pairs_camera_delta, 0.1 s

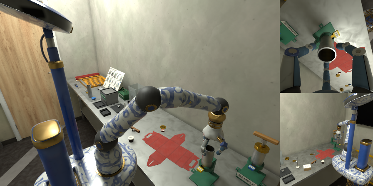R 350 286 751, 2 91 40, -89 -17 43, 62, tips 0 -39 146, 34 19 146, -34 20 146. Base. Camera 789, -2 -91 -40

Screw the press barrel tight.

position x=+0 y=+0 z=+0 rotation rx=-0.6 ry=-24.9 rz=-11.0 grip=-9 thumb thumb_x=+0 thumb_y=+5 thumb_z=+0 index index_x=-4 index_y=-2 index_z=+0 middle middle_x=+4 middle_y=-3 middle_z=+0 | base forward=+0 left=+0 turn_left=+0.0
